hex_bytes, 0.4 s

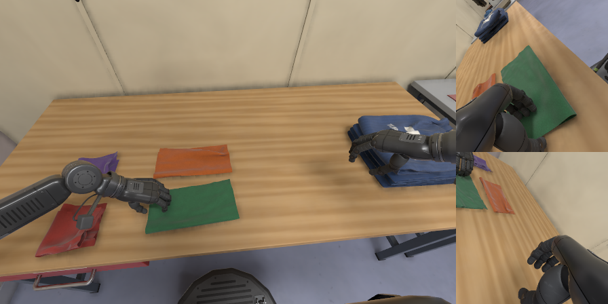R 362 417 303, -13 98 13, -71 -18 68, 41, tips 14 19 124, 21 75 125, 4 75 126, -13 76 122, -28 78 109. L -226 574 245, 2 100 1, -99 2 -17, 44, tips 15 -17 125, 21 -76 126, 4 -76 125, -13 -77 122, -27 -79 109. Base. Head -6 49. Camera 1389, 0 77 64, 100 0 0

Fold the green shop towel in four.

8008008008008008009298008008008008008008008008008008008008008008007F98247FF800800800A078017B37EF8018417F18068207FA8008698007FC868800800800800800800
